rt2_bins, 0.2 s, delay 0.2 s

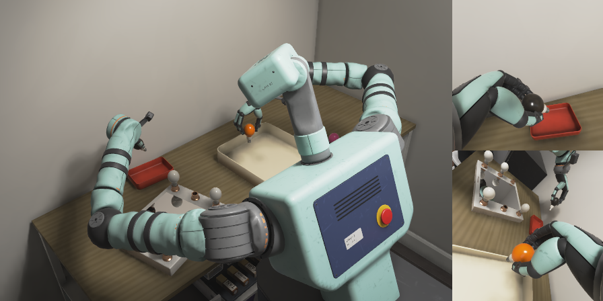R 577 -181 180, 0 0 -100, 43 90 0, 28, tips 13 19 104, 18 60 105, 3 59 105. L 749 123 180, 12 -53 -84, -97 -23 0, 29, tips 13 -18 104, 18 -60 106, 3 -59 105. Base. Camera -354 618 995, 64 -49 -59, -63 -78 -4

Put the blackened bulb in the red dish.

0 126 128 129 128 127 128 213 128 128 128 128 128 128 128 128 128 127 128 130 128 128 128 212 128 128 128 128 128 128 128 128 128 131 130 126
